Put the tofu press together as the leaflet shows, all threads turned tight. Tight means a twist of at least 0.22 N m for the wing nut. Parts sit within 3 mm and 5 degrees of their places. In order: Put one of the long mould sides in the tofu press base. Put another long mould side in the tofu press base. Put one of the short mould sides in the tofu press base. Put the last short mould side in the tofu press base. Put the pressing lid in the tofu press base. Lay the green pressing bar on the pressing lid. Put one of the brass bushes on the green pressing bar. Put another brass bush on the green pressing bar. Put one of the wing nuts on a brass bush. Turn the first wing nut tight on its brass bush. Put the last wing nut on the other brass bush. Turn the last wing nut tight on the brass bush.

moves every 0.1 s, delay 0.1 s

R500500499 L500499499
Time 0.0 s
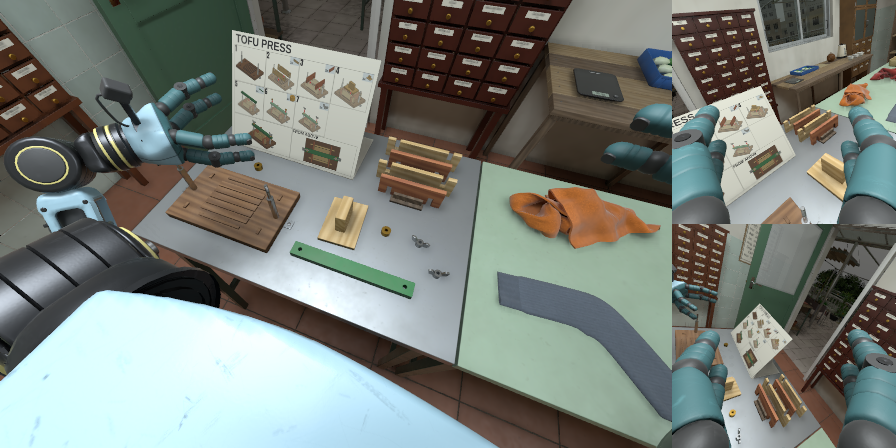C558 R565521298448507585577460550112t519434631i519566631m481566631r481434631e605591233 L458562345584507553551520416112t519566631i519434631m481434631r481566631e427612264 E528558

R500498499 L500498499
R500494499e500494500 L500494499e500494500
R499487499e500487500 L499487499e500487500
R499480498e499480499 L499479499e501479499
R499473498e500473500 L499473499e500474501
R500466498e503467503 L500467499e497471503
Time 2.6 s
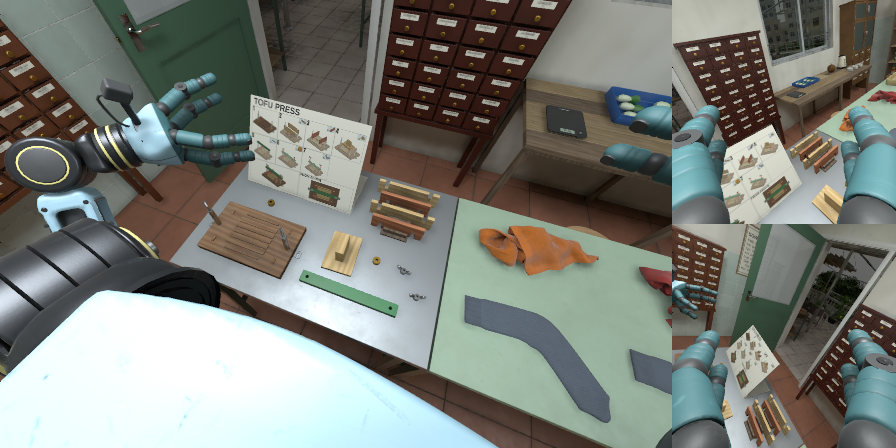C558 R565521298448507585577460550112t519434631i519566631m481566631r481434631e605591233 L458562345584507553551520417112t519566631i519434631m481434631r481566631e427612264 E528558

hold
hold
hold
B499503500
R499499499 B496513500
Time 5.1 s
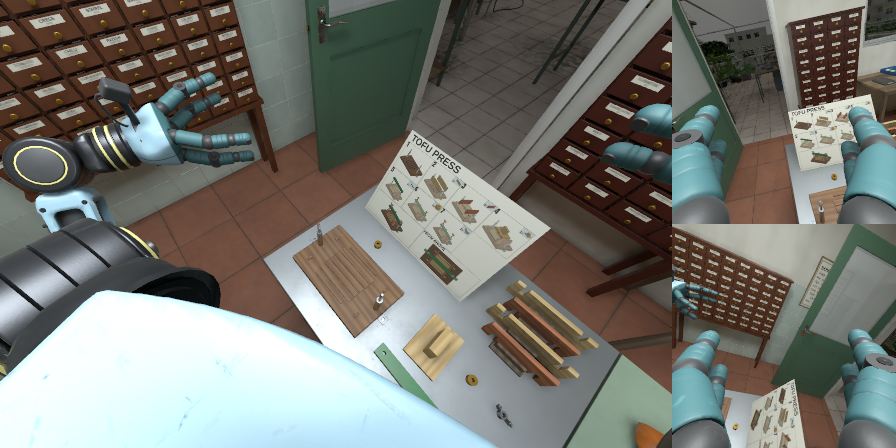C558 R564521297448507585577460551112t519434631i519566631m481566631r481434631e605590228 L458562344584507553551520416112t519566631i519434631m481434631r481566631e428612263 E528558

R501499496 B517506537
B511504525
B505502512
hold
hold
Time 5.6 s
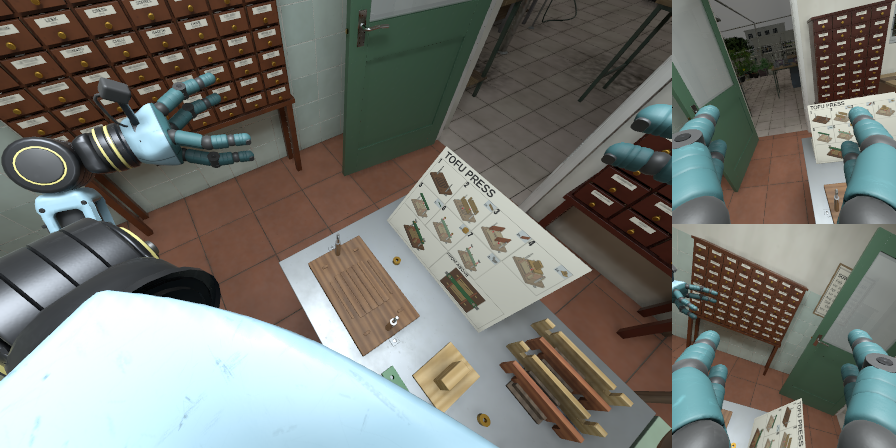C558 R564521297448507585577460550112t519434631i519566631m481566631r481434631e605590232 L458562344584507553551520416112t519566631i519434631m481434631r481566631e427612262 E528558

hold
hold
hold
hold
hold
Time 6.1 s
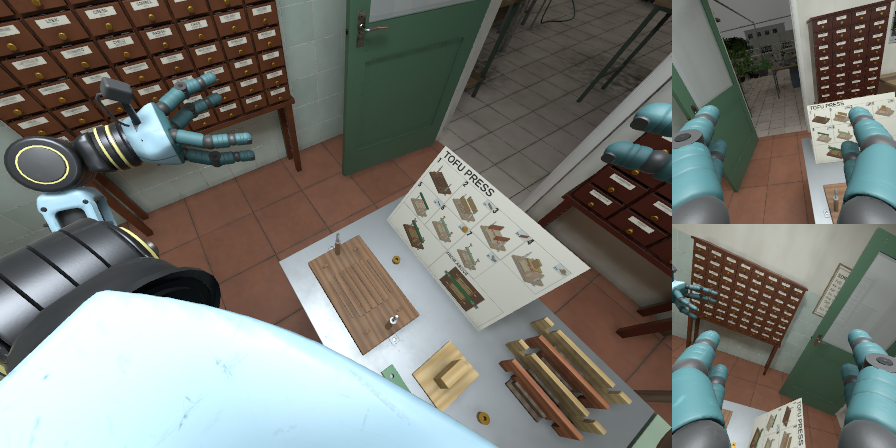C558 R565521298448507585577461550112t519434631i519566631m481566631r481434631e605590233 L458562345584507553551520416112t519566631i519434631m481434631r481566631e427612264 E528558

hold
hold
hold
hold
R504507496t500503500i500497500m500497500r500503500 L499498509499498501500t500497500i500504500m500504500r500496500
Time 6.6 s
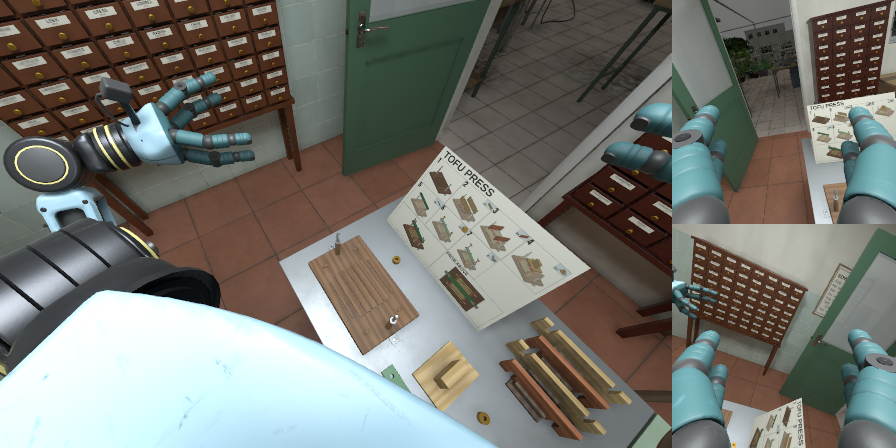C558 R565521298448507585577460550112t519434631i519566631m481566631r481434631e605590233 L458562345584507553551520416112t519566631i519434631m481434631r481566631e427612264 E528558

R509517492t500512500i500488500m500488500r500512500 L498496521497495502500t500488500i500512500m500512500r500488500
R517530486498500500500 L497498535491487506500t500488500i500512500m500512500r500488500
R524542483497501500500t500511500i500489500m500489500r500511500 L496503546485479510500t500489500i500511500m500511500r500489500
R530552479494501499500t500511499i500490499m500490499r500510499 L497510550478471513500t500489500i500511500m500511500r500489500
R533559477492502499500t500511500i500489500m500489500r500511500e464534459 L497517551475467513500t500489500i500511500m500511500r500489500
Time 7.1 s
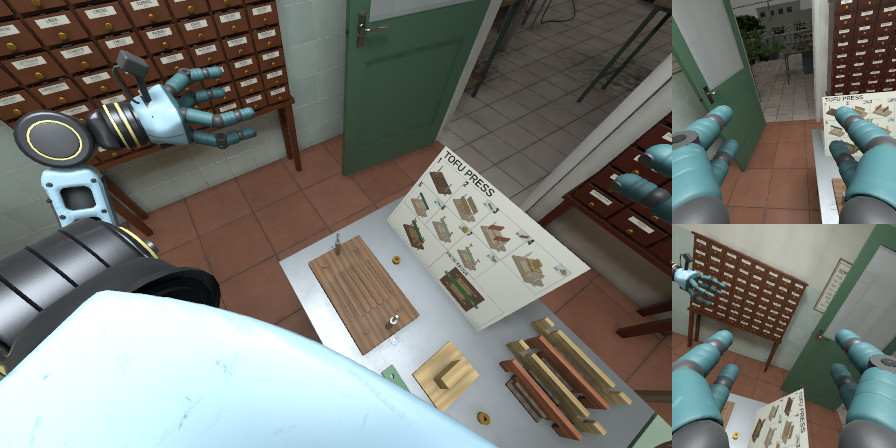C558 R570531294448508585577461551089t519448631i519553631m481553631r481447632e600598226 L457563357575520563561515422089t519552631i519447631m481447631r481553631e420610270 E528558

R535563476490502499500t500511500i500489500m500489500r500511500e462529460 L497526551473464511500t500489500i500511500m500511500r500489500
R535565476489502498500t500512500i500488500m500488500r500512500 L497534552472464509500t500489500i500511500m500511500r500489500
R535565476488502498500t500512500i500489500m500489500r500511500 L496542551476467507500t500489500i500511500m500511500r500489500
R535566476487503498500t500512500i500489500m500489500r500511500 L495547547481473505500t500489500i500511500m500511500r500489500
R535566476486503498500t500512500i500488500m500488500r500512500 L495544538487482503500t500489500i500512500m500512500r500488500
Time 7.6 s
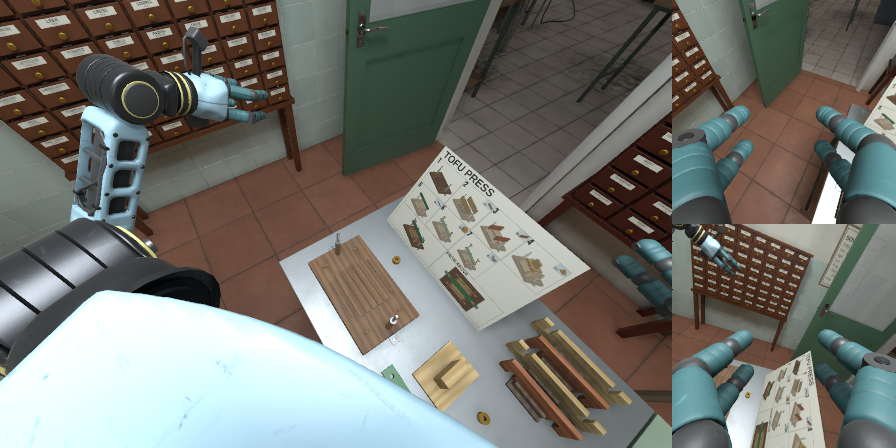C558 R584556285451520585578467553055t519466631i519537631m481537631r481463631e585610210 L455576378538554575588502453056t519535631i519463631m481463631r481537631e406598286 E528558

R534566476485503498500t500512500i500488500m500488500r500512500 L496536527t500495500i500510500m500510500r500490500
R533567476485503498500t500511500i500487500m500487500r500513500 L498523515497495501500t500495500i500506500m500506500r500494500
R533567476484503498500t500505500i500489500m500489500r500511500e490494462 Lt500496499i500505499m500505499r500495499
R532567477484504498500t500504500i500494500m500494500r500506500e493492464 Lt500489497i500514496m500514496r500486496
R532567478484504498500t500503499i500496499m500496499r500504499 Lt500499500i500501500m500501500r500499500
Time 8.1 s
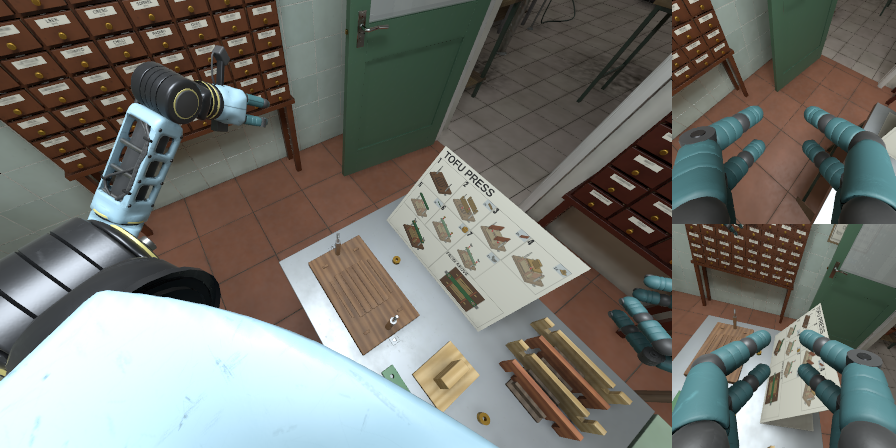C558 R598583276455537581580476555023t519481631i519520632m481520632r481480632e576611197 L454588388528562574594500465034t519525631i519474631m481474631r481526631e406595292 E528558

R532567478484504498500t500509497i500489496m500489496r500511496 Lt500502501
R531568479484504498500t500501500i500498500m500498500r500502500
R530568479483504498500t500498501
R529569480483504498500 Lt500501500i500499500m500499500r500501500
R528569480484503498500
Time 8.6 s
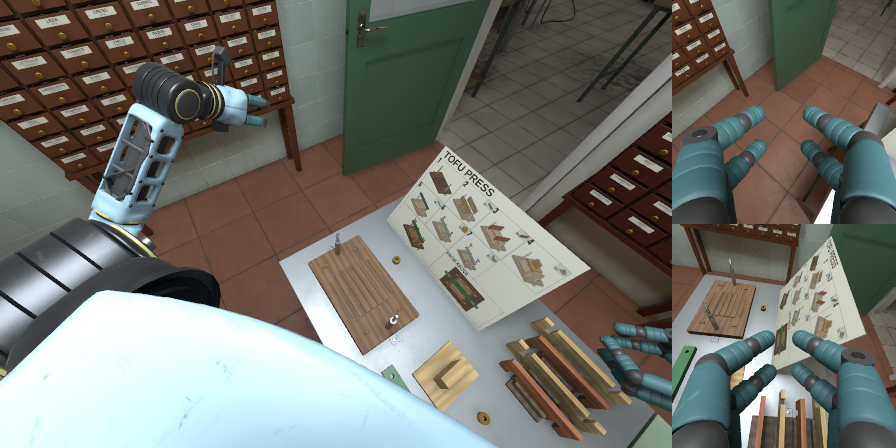C558 R611611268460554574582487555016t519484631i519516631m481516631r481484631e574608187 L454588388528562574594500465033t519524631i519475631m481475631r481525631e406595292 E528558

R527569481484503498500
R526570482485504498500i500501500m500501500r500499500
R524570484486504498500
R520568486488503498500
R516564488490502498500
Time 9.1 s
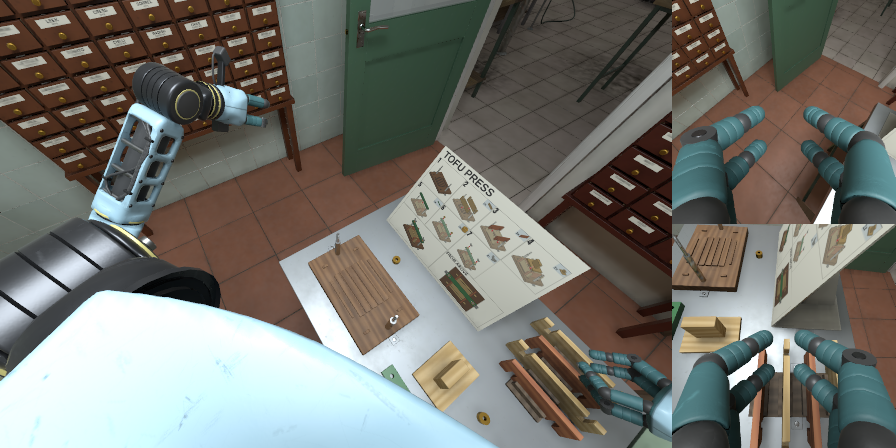C558 R622640261463569563585497553018t519483631i519517631m481517631r481483631e577607185 L454588388528562574594500465034t519525631i519475631m481475631r481525631e406595292 E528558

R511554491492502498500
R506541494
R503525497
hold
hold
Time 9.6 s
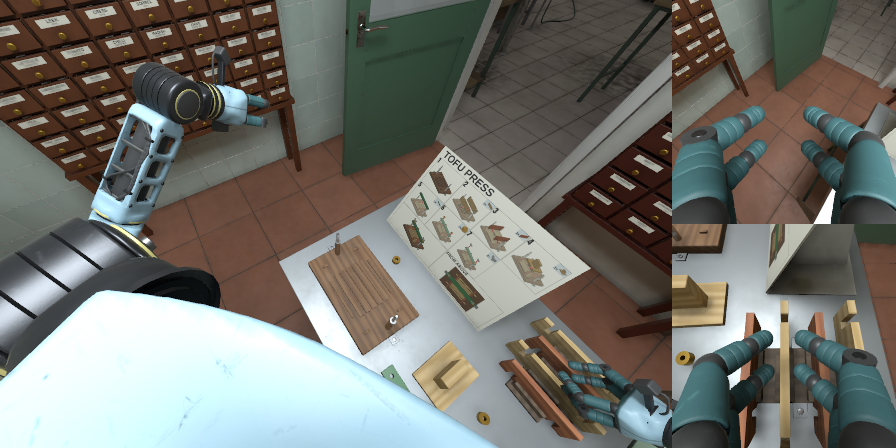C558 R625658258465574557585500552019t519483631i519517631m481517631r481483631e579607188 L454588388527562574594500465034t519525631i519475631m481475631r481525631e406595292 E528558

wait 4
R499499499 L499499498
L499498498
hold
hold
L499499499
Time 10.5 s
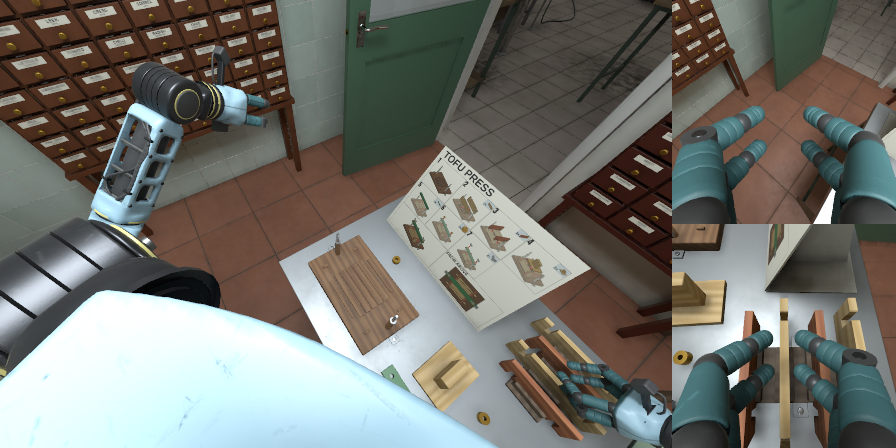C558 R626659258466574557586500552019t519483631i519517631m481517631r481483631e579607188 L454588388527562574594500465034t519525631i519475631m481475631r481525631e406595292 E528558

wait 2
R500509499
R500519499
R500528499500499500500
R500529499
R500522499
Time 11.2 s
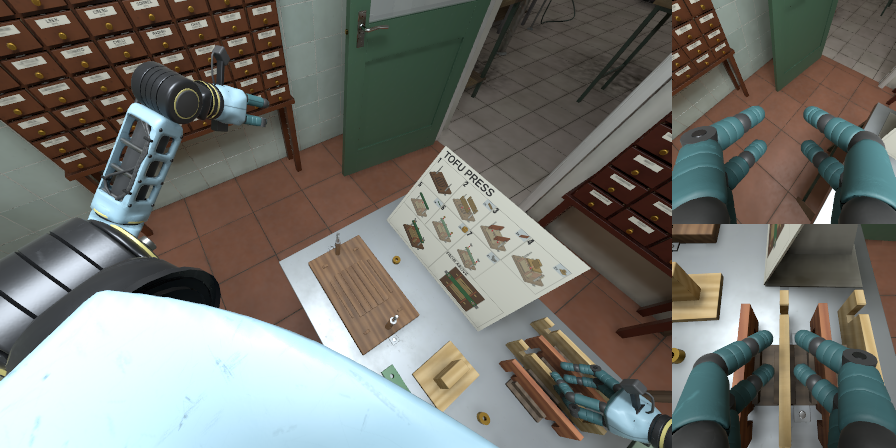C558 R626665258465574557585500552019t519483631i519517631m481517631r481483631e580608190 L454588388527562574594500465034t519525631i519475631m481475631r481525631e406595292 E528558

hold
hold
hold
hold
hold
Rt500505500i500495500m500495500r500505500
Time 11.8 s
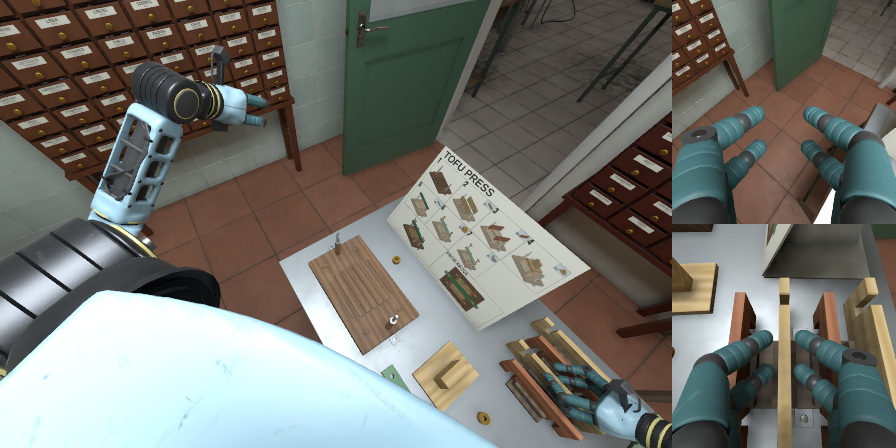C558 R626669258465574557585500552019t519483631i519517631m481517631r481483631e580608192 L454588388527562574594500465034t519525631i519475631m481475631r481525631e406595292 E528558

hold
Rt500505500i500495500m500495500r500505500
Rt500505500i500495500m500495500r500505500
Rt500505500i500495500m500497500r500506500
Rt500505500i500495500m500500499r500501500
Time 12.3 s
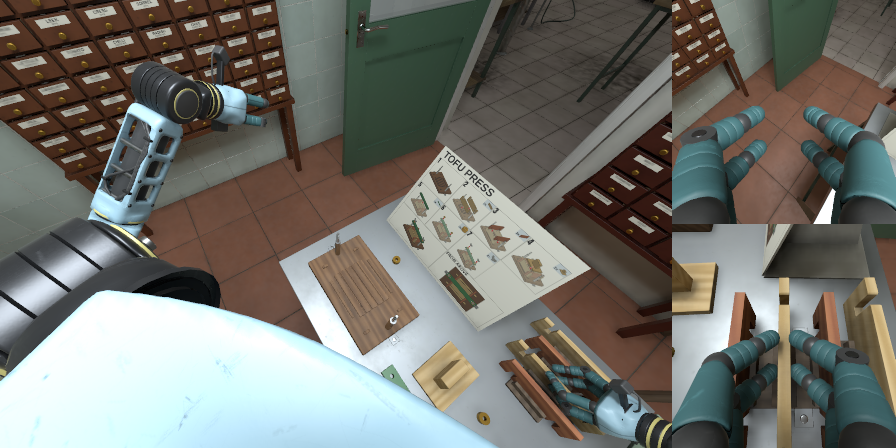C558 R626669258465574557585500552007t519489631i519512631m481513632r481487632e580608192 L454588388527562574594500465034t519525631i519475631m481475631r481525631e406595292 E528558

Rt500505500i500495500m500500499r500500499
Rt500501499i500498499m500496498r500504498
Rt500503498i500494497m500490497r500510497
R500499499t500506496i500489494m500485494r500515494
R500498499t500509495i500485492m500481492r500519491
Rt500503499i500495498m500491497r500510497
R500492499t500501500i500498499m500493498r500507498
